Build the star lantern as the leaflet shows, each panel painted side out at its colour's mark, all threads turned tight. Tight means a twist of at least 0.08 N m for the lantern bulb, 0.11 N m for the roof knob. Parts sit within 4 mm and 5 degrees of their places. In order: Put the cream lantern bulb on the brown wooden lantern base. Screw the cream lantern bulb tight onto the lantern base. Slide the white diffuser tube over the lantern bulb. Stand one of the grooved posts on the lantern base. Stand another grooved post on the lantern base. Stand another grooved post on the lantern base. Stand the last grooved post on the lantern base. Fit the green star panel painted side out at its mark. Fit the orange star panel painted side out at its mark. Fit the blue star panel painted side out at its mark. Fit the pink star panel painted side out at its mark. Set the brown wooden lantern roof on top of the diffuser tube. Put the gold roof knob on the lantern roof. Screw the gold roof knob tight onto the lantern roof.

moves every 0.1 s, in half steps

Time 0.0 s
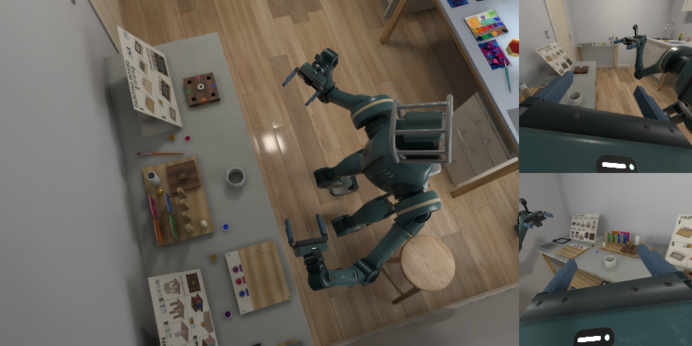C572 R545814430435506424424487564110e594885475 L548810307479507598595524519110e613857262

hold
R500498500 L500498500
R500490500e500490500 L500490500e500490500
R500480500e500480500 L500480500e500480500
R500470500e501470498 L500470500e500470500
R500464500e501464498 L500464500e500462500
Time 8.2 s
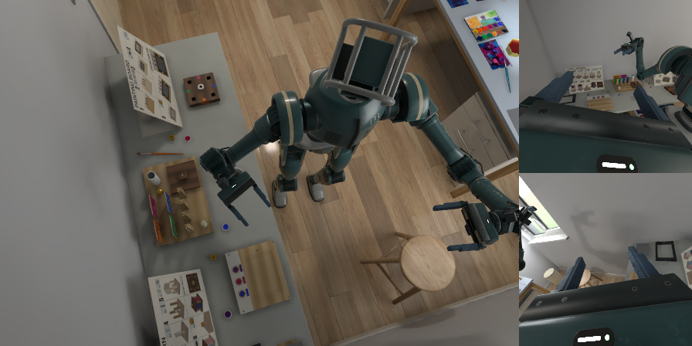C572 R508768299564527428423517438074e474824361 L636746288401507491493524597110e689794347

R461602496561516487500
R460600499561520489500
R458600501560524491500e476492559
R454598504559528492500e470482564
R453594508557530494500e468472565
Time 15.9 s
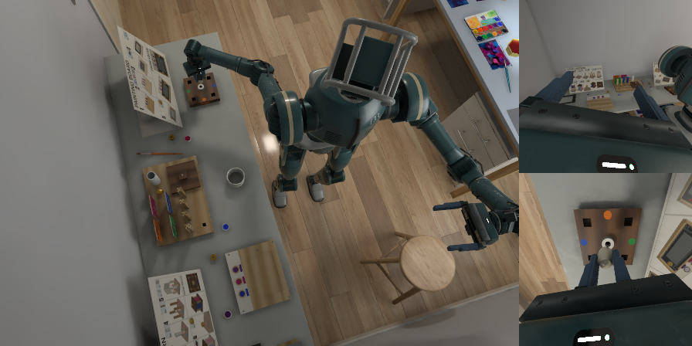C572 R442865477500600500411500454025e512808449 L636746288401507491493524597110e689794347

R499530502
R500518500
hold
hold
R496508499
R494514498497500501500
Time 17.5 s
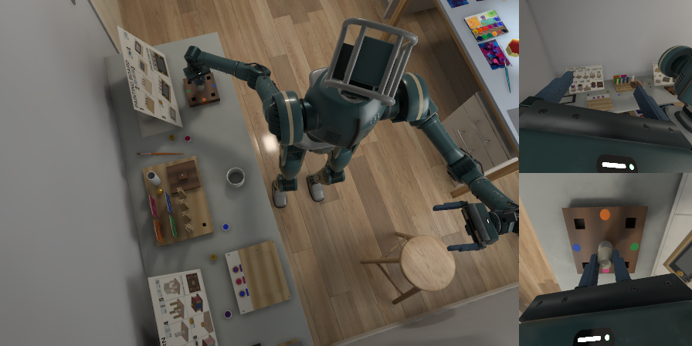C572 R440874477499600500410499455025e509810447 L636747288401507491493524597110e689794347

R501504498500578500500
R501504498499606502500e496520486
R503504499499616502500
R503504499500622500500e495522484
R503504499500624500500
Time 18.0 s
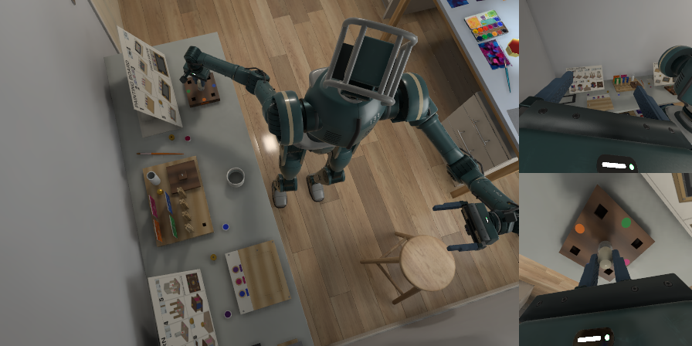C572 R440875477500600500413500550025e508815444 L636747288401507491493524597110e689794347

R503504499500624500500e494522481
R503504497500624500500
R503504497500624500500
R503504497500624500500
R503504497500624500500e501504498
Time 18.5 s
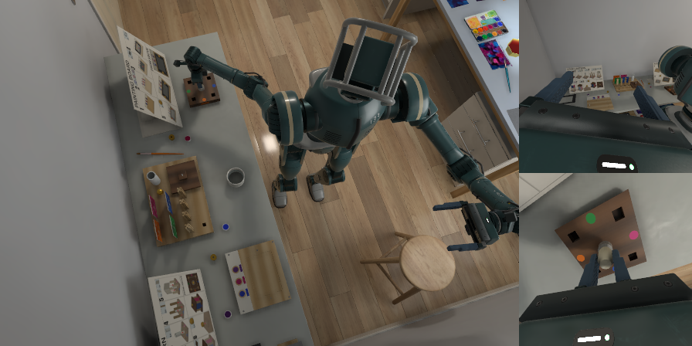C572 R440875477500600500505500600025e506819440 L636746288401507491493524597110e689794347

R503504497500624500500
R501504496500624500500e503502499
R501504496500626500500
R501504496500624500500e501502498
R499504496498624499500e502498501
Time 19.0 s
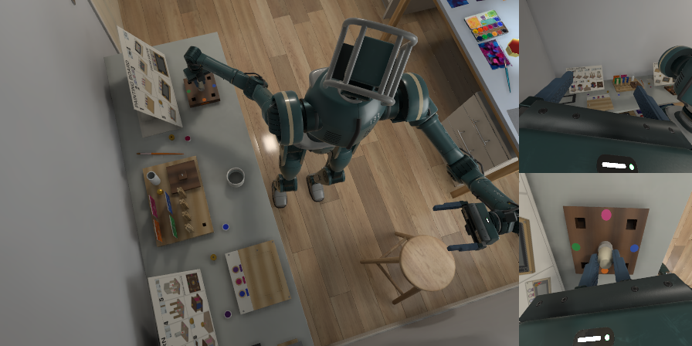C572 R440875477500600500587500550025e506819440 L636746288401507491493524597110e689794347

R499504496497624501500e501496503
R499504496499624502500
R499504497500624500500e500500500
R499504497498622499500
R499504497497618501500e499500502
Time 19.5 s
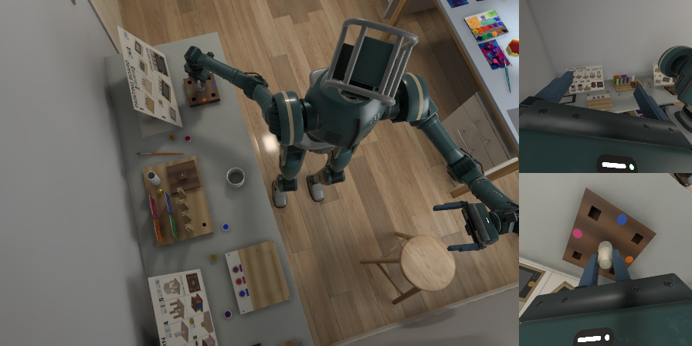C572 R440875477500600499577500437025e506819440 L636747288401507491493524597110e689794347

R499504497500610500500
R497504497500590500500e500500500
R497504497497568501511
R496504499499538502500
R498502499500514500500
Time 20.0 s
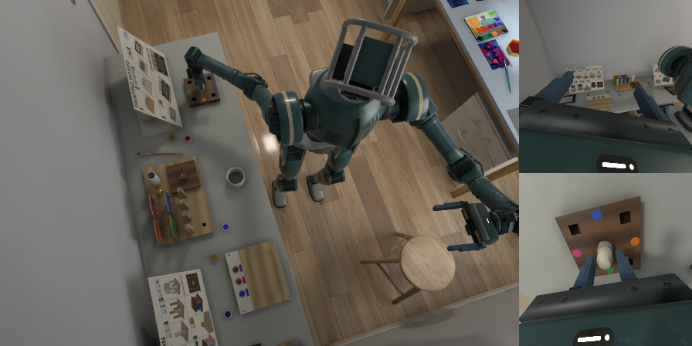C572 R440876476499600499527499404036e506819440 L636746288401507491493524597110e689794347

hold
R500498500500492500500
R500498500500450500500
R501498503500404500500
R501498503500382500500
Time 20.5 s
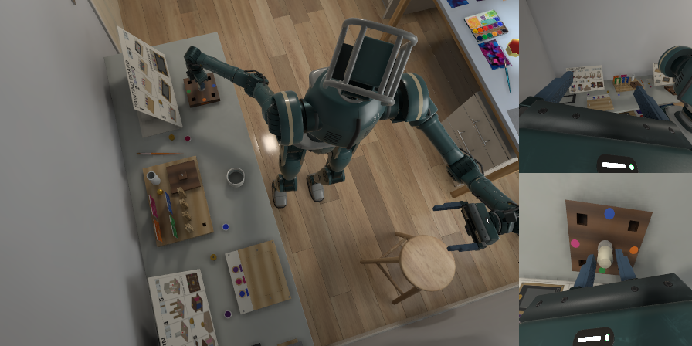C572 R440875476500600499566499425036e507817442 L636746288401507491493524597110e689794347

R502498501500376500500
R500498500500374500500e508482515
R500500500500376500500
R500500500500376500500e505486510
R502500501500376500500
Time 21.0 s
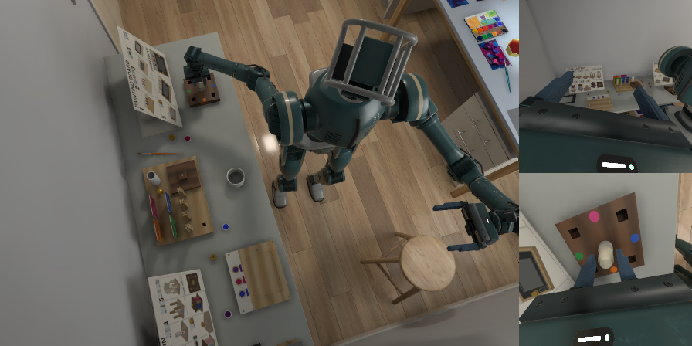C572 R440875476500600499599500516036e509812446 L636746288401507491493524597110e689794347

R500500500500376500500
R500500500500374500500e501496503
R500500500498374499500
R499500497498376499500e499504497
R499498502500376500500e501502498
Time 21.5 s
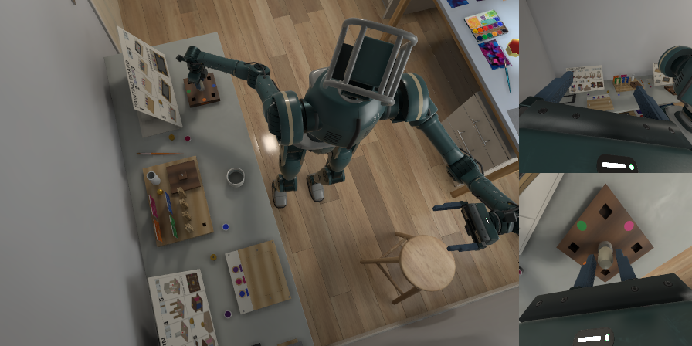C572 R440875476500600499518501598036e509810448 L636747288401507491493524597110e689794347

R500500500499376502500e503502499
R499500502500374500500e503500499
R500500500500376500500
R501502498500376500500e501504498
R500500500500376500500
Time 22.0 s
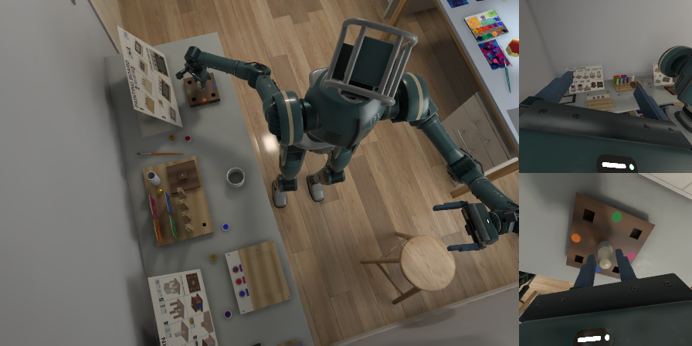C572 R440875476499600499419500559036e509810448 L636746288401507491493524597110e689794347

R501502498500376500500e499506497
R499498502500376500500e500502500
R500500500500376500500e501504498
R499498502500384500485e500500500
R500500500500428500500
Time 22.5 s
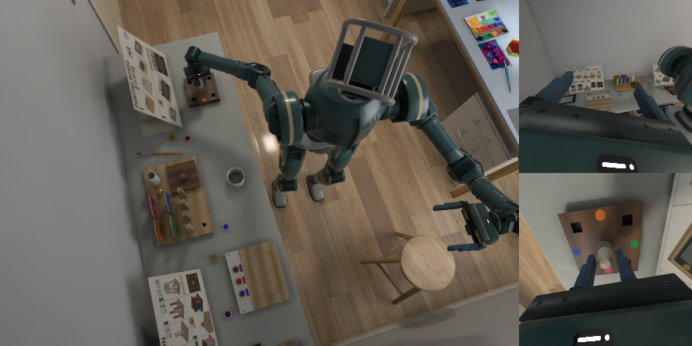C572 R440875476499600499409499458031e509810447 L636747288401507491493524597110e689794347

R500502500500472500500
R500500500
R500500500500506500500
R500502500500540500500
R500502500500576500500e495514490
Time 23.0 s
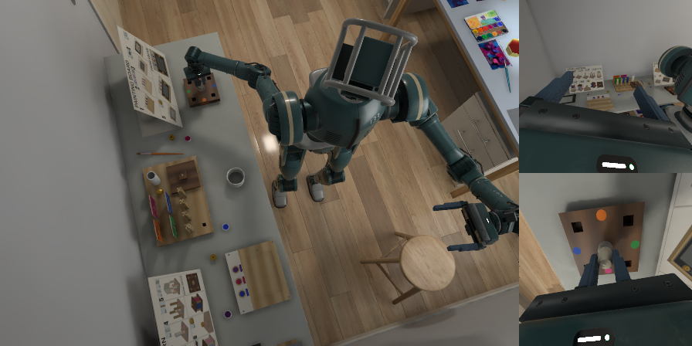C572 R440875476499600499405499470025e510810447 L636746288401507491493524597110e689794347

R500504500500602500500
R500504500500616500500e494520485
R500504500500622500500
R500504500500622500500e493520483
R500504500500622500500
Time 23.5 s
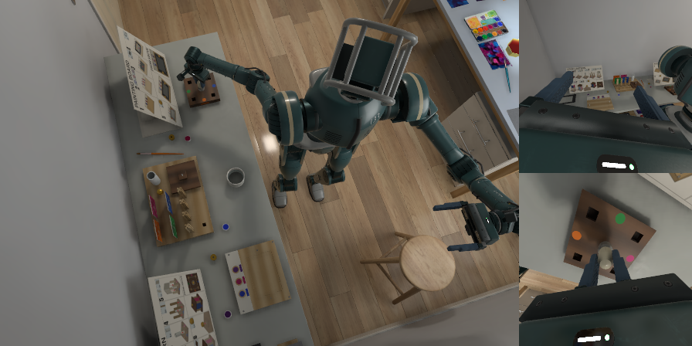C572 R440875477500600500420500560025e508815444 L636747288401507491493524597110e689794347

R500504500500622500500e491522482
R500504500500624500500
R501504498500624500500
R501504498500622500500
R501504498500622500500e497504495
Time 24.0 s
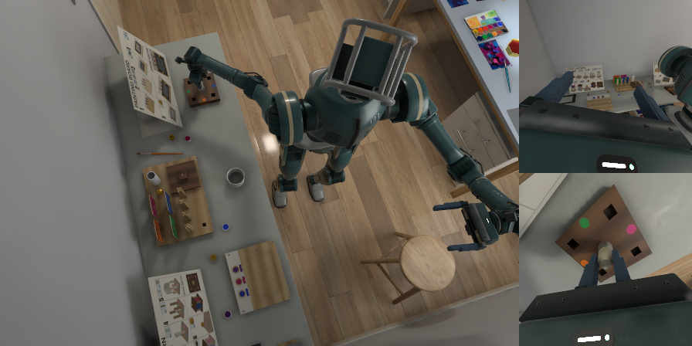C572 R440875477500600500527500596025e506819440 L636746288401507491493524597110e689794347

R501504498500624500500
R501504498500624500500e500500500
R501504498500622500500
R501504498500622500500e502500501
R501504498500624500500
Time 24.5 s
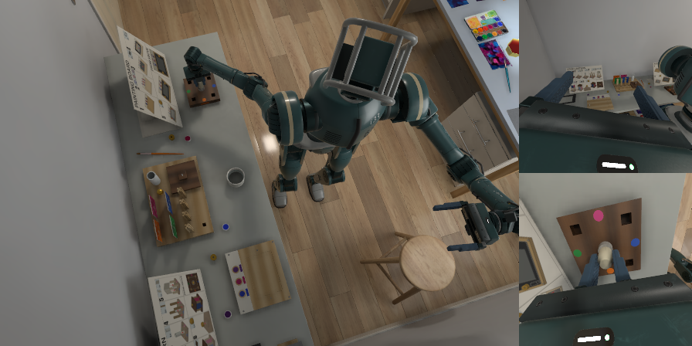C572 R440875477500600499598500518025e506819440 L636747288401507491493524597110e689794347

R501504498500624500500e503502499
R501504498500622500500e502500501
R501504498500622500500
R501504498500618500500e502500501
R501504498500608500500
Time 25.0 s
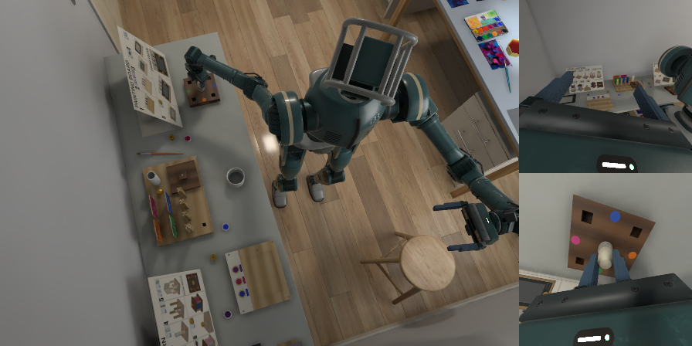C572 R440875477500600499562499422025e506819440 L636747288401507491493524597110e689794347

R501504498500590500500e504496506
R501504498500566500511
R501504498500538500500
hold
R497498501
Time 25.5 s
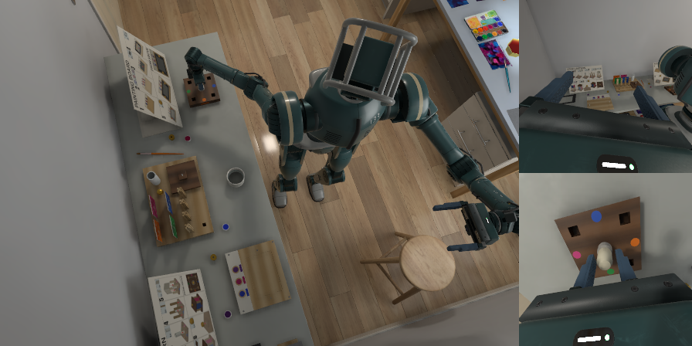C572 R440876476500600499526499403036e506819440 L636747288401507491493524597110e689794347

hold
hold
hold
R500498500500450500500
R500498500500400500500
R502498501500376500500e509482518
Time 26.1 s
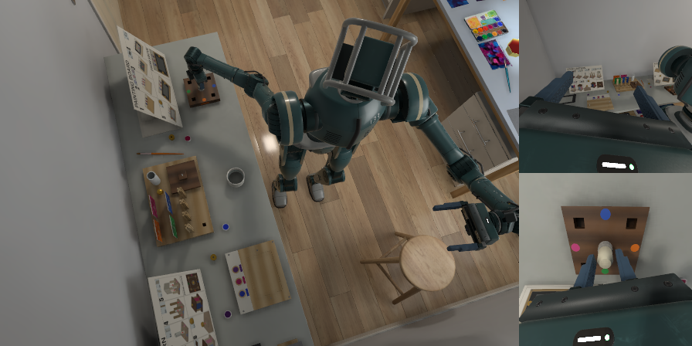C572 R440876476500600499558499418036e507817442 L636746288401507491493524597110e689794347

R502500501500376500500
R500500500500376500500
R500498500500376500500e504482514
R500500500500376500500
R500500500500376500500e503486509
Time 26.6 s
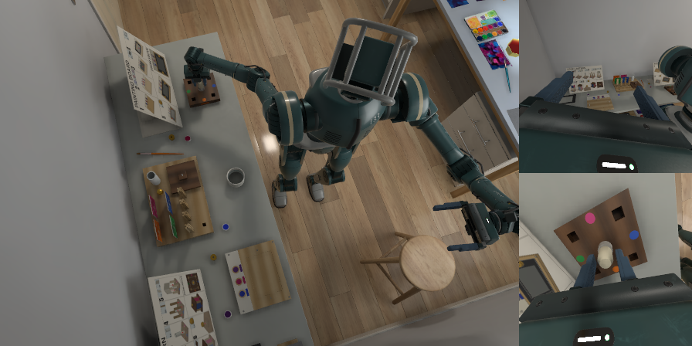C572 R440876476500600499599500516036e509812446 L636746288401507491493524597110e689794347

R499500502500376500500
R500500500498376499500e502488507
R500500500498374499500e502498501
R500500500500376500500
R498500499500376500500e501502498
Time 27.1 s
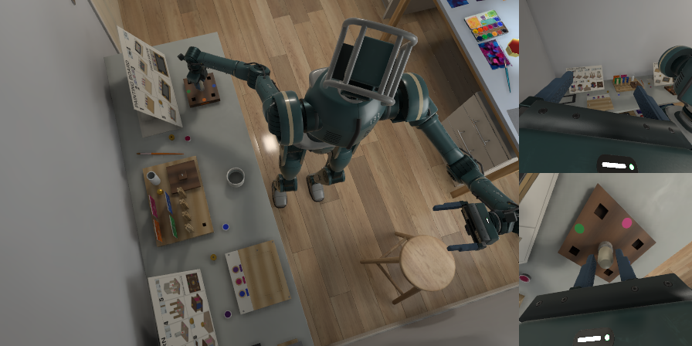C572 R440876476500600499529501596036e509809448 L636747288401507491493524597110e689794347

R500500500500376500500
R499502497500374500500e501506496
R499498502500374500500e503504497
R501500498498374499500e501504498
R500500500500376500500e502500501
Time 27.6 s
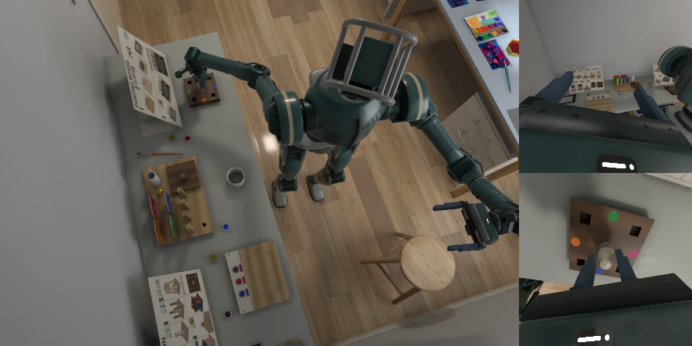C572 R440876476500600500426500567036e509810447 L636747288401507491493524597110e689794347

R500500500500376500500e501496503
R500500500500376500500e501502498
R501500503500376500500
R500502500500384500485e501492504
R499500502500426500500
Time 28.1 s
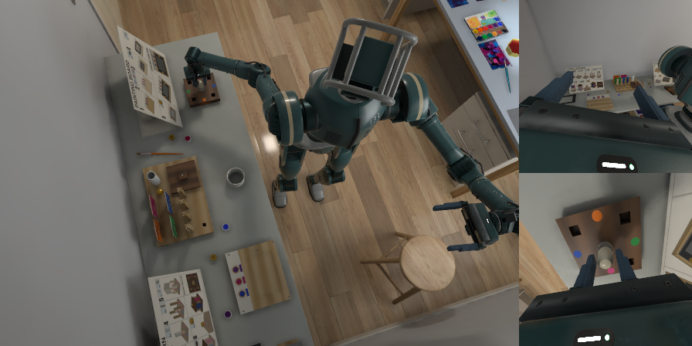C572 R440876477499600500406499465035e510809448 L636746288401507491493524597110e689794347

hold
hold
R500500500500506500500
R500500500500538500500e498520487
R500502500500576500500
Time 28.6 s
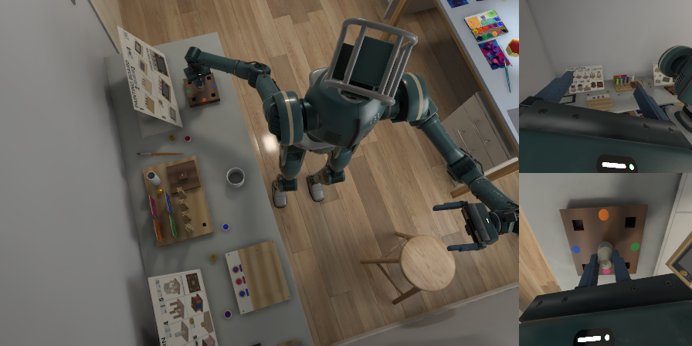C572 R440876477499600499407499463025e509810447 L636746288401507491493524597110e689794347

R499502497500604500500e495526484
R501502498500616500500
R501502498500620500500e492522485
R501502498500622500500
R501502498500624500500
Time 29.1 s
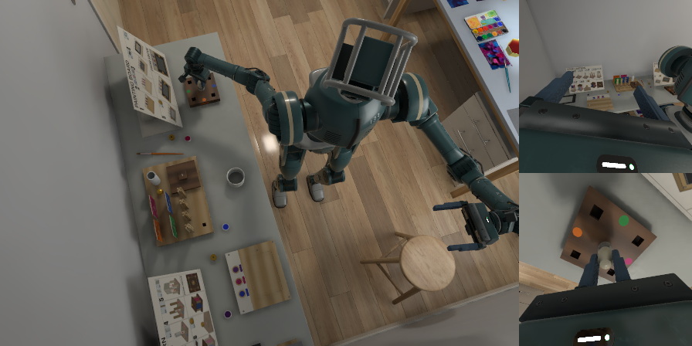C572 R440876477499600500419500559025e508815444 L636746288401507491493524597110e689794347

R501502498500624500500
R501502498500622500500e491516484
R501502498500622500500
R501502498500624500500
R501502498499624502500e499506497
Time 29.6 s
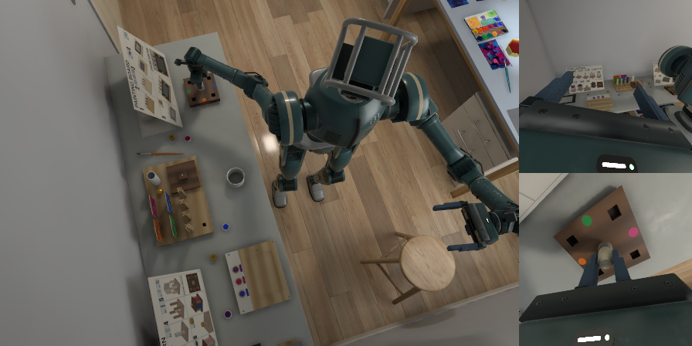C572 R440876477500600500517500599025e506819440 L636747288401507491493524597110e689794347

R501502498500622500500
R501502498500622500500e498502499
R501502498500624500500
R501502498500622500500e500500500
R501502498500622500500e501498503
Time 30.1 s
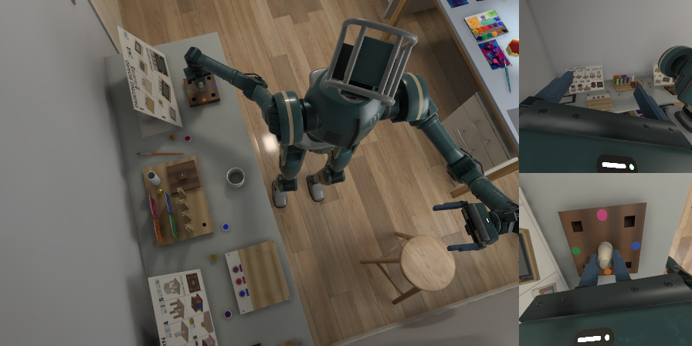C572 R440876477500600499596500529025e506819440 L636746288401507491493524597110e689794347

R501502498500622500500
R501502498500624500500e500500500
R501502498500622500500
R500502500500618500500e501500503
R500502500500608500500e503498503
